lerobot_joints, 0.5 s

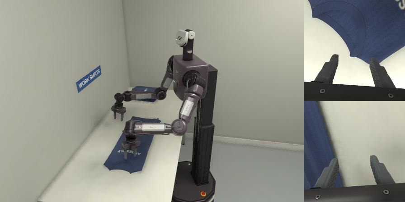R joints 22 2 -1 75 -19 -89 -39, 590 -217 920, 14 -3 -99, 84 -52 13, 56. L joints 35 35 -32 75 -84 -49 30, 536 274 920, 13 2 -99, -94 -32 -13, 56. Torso joints 876. Base. Camera 553 1379 1909, -15 -87 -47, -98 19 -4
{"right_j1.pos": 22.1, "right_j2.pos": 2.2, "right_j3.pos": -0.7, "right_j4.pos": 74.9, "right_j5.pos": -19.5, "right_j6.pos": -88.9, "right_j7.pos": -39.1, "right_grip.pos": 51, "left_j1.pos": 35.1, "left_j2.pos": 34.9, "left_j3.pos": -32.5, "left_j4.pos": 75.1, "left_j5.pos": -83.7, "left_j6.pos": -48.6, "left_j7.pos": 30.2, "left_grip.pos": 51, "t1.pos": 876.0, "forward.pos": 0.0, "left.pos": 0.0, "turn_left.pos": 0.0}

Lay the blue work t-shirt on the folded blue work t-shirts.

{"right_j1.pos": 23.0, "right_j2.pos": 0.3, "right_j3.pos": -5.3, "right_j4.pos": 73.4, "right_j5.pos": -8.0, "right_j6.pos": -91.6, "right_j7.pos": -25.1, "right_grip.pos": 51, "left_j1.pos": 45.6, "left_j2.pos": 37.5, "left_j3.pos": -57.7, "left_j4.pos": 83.9, "left_j5.pos": -84.0, "left_j6.pos": -37.0, "left_j7.pos": 64.5, "left_grip.pos": 51, "t1.pos": 875.1, "forward.pos": 0.0, "left.pos": 0.1, "turn_left.pos": 0.0}
